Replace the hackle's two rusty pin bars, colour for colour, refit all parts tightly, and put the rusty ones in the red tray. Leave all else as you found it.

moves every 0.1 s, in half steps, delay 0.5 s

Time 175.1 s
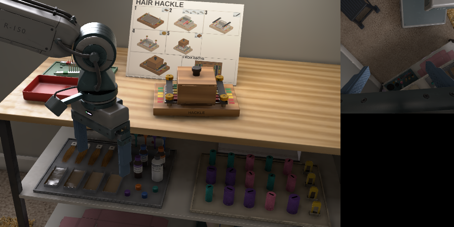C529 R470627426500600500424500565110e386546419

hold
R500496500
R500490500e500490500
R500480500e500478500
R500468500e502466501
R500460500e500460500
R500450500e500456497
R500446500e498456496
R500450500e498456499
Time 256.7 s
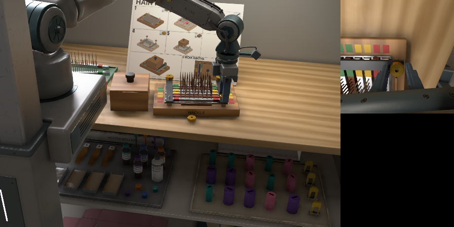C529 R548664567501600499511499401026e468576588

R500498500500384500500
R500498500500380500500e503488497
R499498501500378500500
R499498501500378500500e504486496
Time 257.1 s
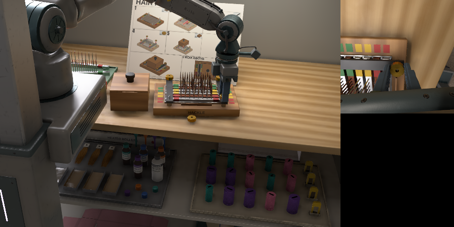C529 R548664566501600499525499403026e468575588

R499498501500378500500
R499498501500378500500e504486496
R499498501500378500500
R497498503500378500500e505484494
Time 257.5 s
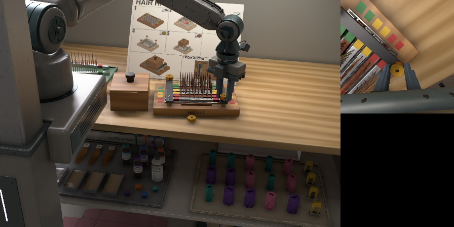C529 R548664566501600499584499445026e468573587

R496498502500378500500
R496498502500378500500e504480493
R496498502501378501500
R496496502501378501500e511478488
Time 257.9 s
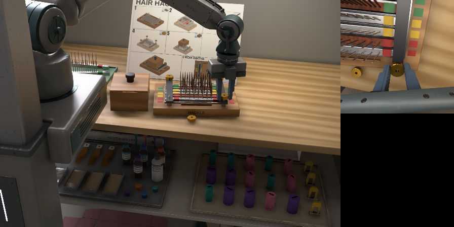C529 R549664566501600499595499530026e470570586

R494496500500378503500
R494496500499378501500e508476488
R494496500500378500500
R494496500500378500500e512474484
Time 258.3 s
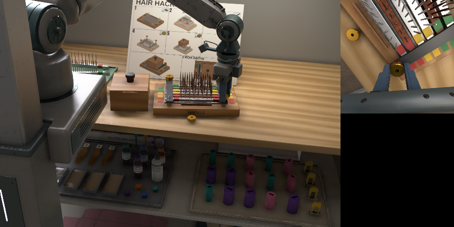C529 R549664566501600499527500596026e471565584

R496496499499378501500
R497498500499378501500e514478483
R497498500499378501500
R497498500500378500500e514474480
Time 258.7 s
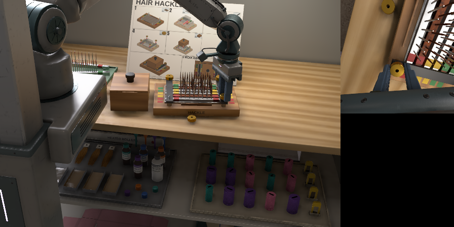C529 R549664566501600500443501582026e474560581

R497498500501378501500
R500498500500386500500
R500498500500428500500e509484484
R500498500500472500500
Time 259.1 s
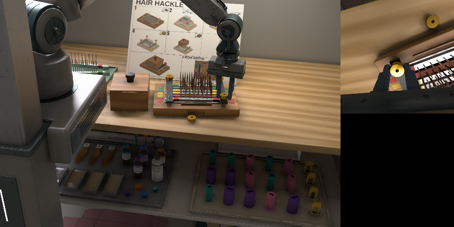C529 R549663567501600499400501508026e476555577

hold
hold
R500486500500506500500
R500474500500516500500
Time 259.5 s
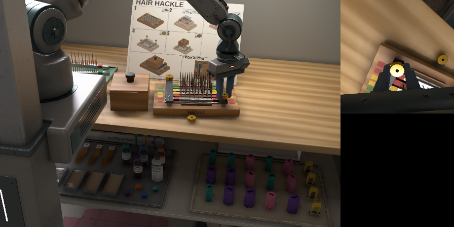C529 R549663566501600499421500439026e479550573

R500470497500544500500
R501476493500574500500e483504515
R504486487500590500500e486514517
R502498480500594500500e495520514
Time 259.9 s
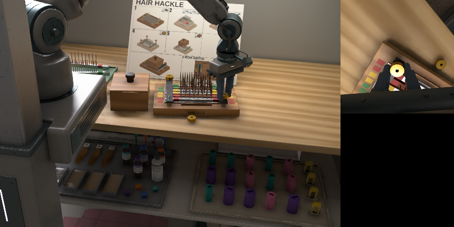C529 R549662566501600499422500438026e479550573

R506512470500594500500e505526510
R509522464500594500500e510532507
R509532459500594500500e516536504
R508536456500594500500e518536501
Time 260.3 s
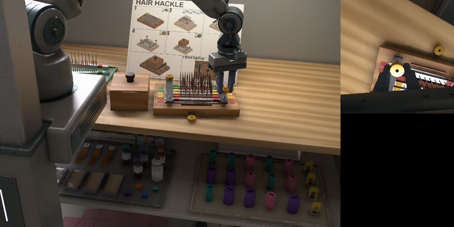C529 R549657565501600500402501479026e476549575

R507538460500596500500e518540501
R507538466500596500500e517544502
R505538474500596500500e514542502
R504538481500594500500e513538501
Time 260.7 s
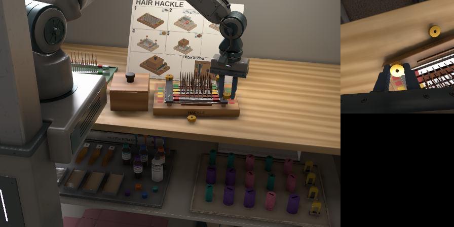C529 R550662558501600499411501546026e478556576

R501536487500590500500e507538504
R501532493500580500500e504534504
R500526497501550499500e503524503
R500520500501520499500
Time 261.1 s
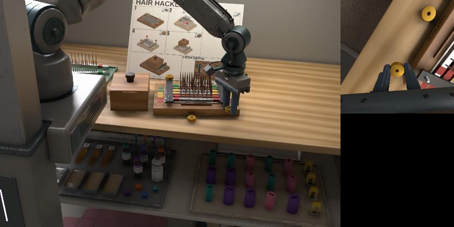C529 R552670551501600499461501592026e481564577

R500510500
hold
R500500500500500500500
hold
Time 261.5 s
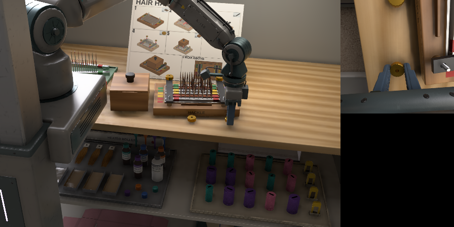C529 R552676549501600499512501599026e482570577

R500502500500500500518
hold
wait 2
R500496500
R500482500500504500500
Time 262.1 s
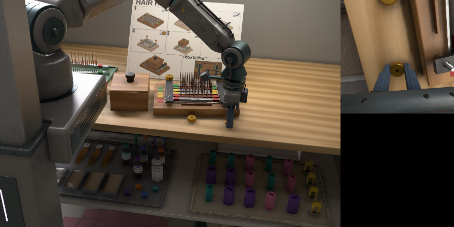C529 R552678549501600500516500599026e483572577

R499462501500512500500
R500440503500538500500
R500428508500566500500e476470511
R498428517499584501500e472476515
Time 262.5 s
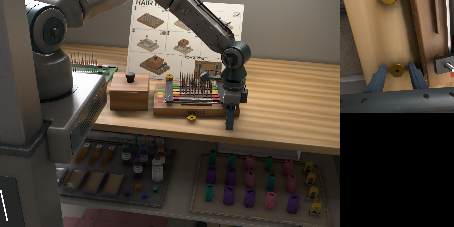C529 R552678549501600500516500599044e483572577

R497434530499590501500e469484518
R497444544500590500500e468490519
R496456557500590500500e467498521
R495468569500592500500e465504522
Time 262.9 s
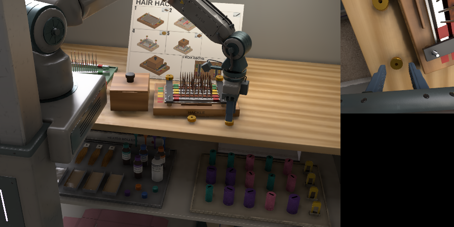C529 R552669550501600500535500594044e481568578

R494480579500592500500e468514522
R494490591500592500500e470526524
R492498599500592500500e471528522
R492500602500592500500e474530519
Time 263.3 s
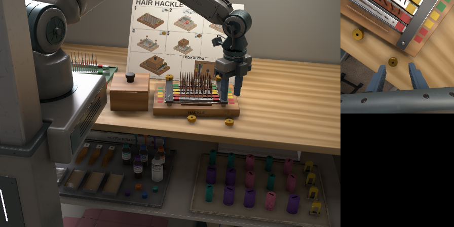C529 R551655559501600499588500547044e473563583

R492502599501592499500e481526515
R493502598501592499500e486528512
R495500594501586499500e492528509
R494500574500568500500e496520504
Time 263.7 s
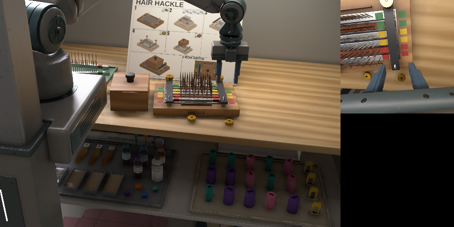C529 R550652574501600499600499491044e467566586

R495500550501546501500e499512501
R498500523503524500500
hold
R500500500500502500500
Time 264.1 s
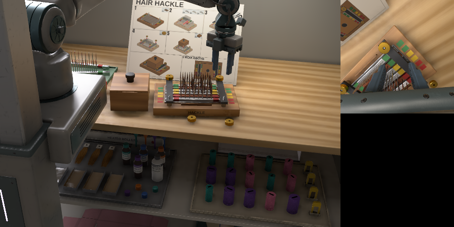C529 R549652598501600499569499427044e463574590

hold
hold
R501516499
R503536497
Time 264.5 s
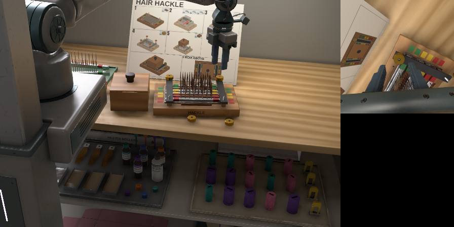C529 R548652604501600500551499414044e462576590

R504552496
R504554496
R503542497
R501526499
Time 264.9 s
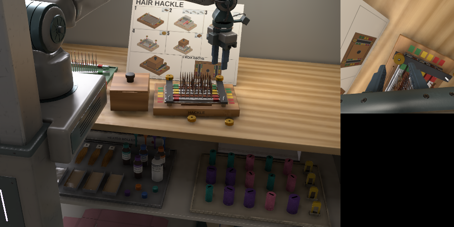C529 R548653604501600499551499414044e463576590

hold
R500502500500500500460
R500500500500500500460
R500500500500500500468
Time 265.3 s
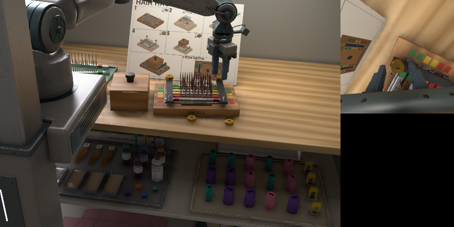C529 R549663604500600499551499414044e465581590

hold
R500500500500492500500e496508502
R500500500500450500500e497500500
R500500500500404500500
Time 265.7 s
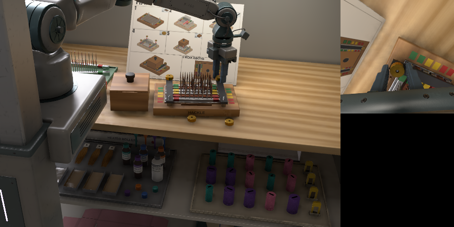C529 R549665604500600499551499414026e465582589

R500500500500380500500e501492499
R500500500500376500500
R500500500500376500500
R500500500500376500500e503486497
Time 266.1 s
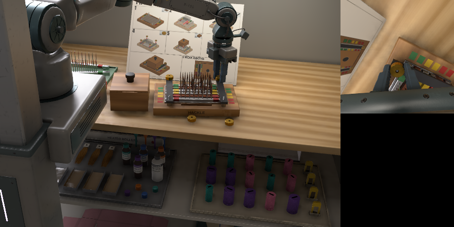C529 R549665604500600499563499422026e465583590

R499500501501376501500
R499500501501376501500e503490497
R499500501501374501500
R497500500501374501500e503490497
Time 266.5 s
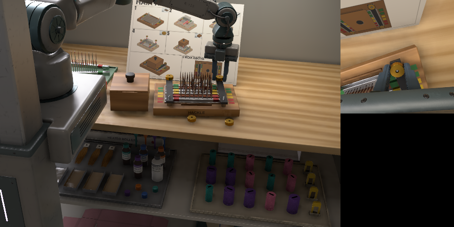C529 R549665603501600499600499498026e466580589

R497500500501376501500
R497500500500376500500
R497500500500376500500
R497500500501376501500e507482493
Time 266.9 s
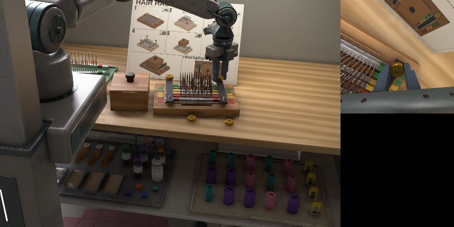C529 R549665603501600499564500577026e467577588

R497500500500374500500
R497500500499374501500e508482491
R497500500499376501500e511484491
R497500500500376500500
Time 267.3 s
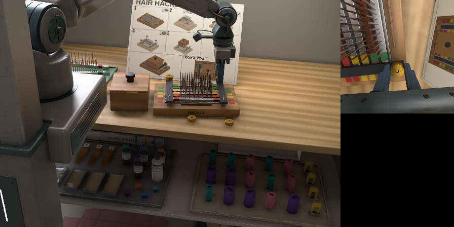C529 R549665604501600499479501598026e468574587

R497500500500376500500e511482491
R499500499500376500500
R499500499500376500500e512484490
R500500500500374500500
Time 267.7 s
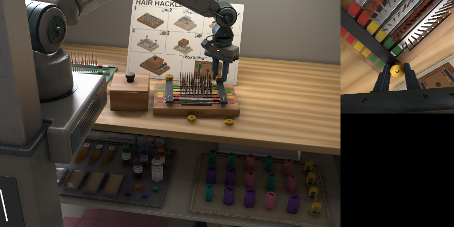C529 R549665604501600499410501544026e470570586

R500498500500374500500
R499498501500384500500e514480485
R499498501500426500500
hold
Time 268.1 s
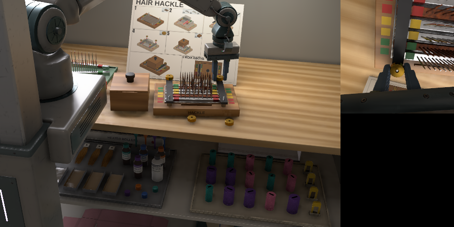C529 R549665604501600500409501458026e473566583

R499498501500494500500
hold
hold
R500498500500502500510
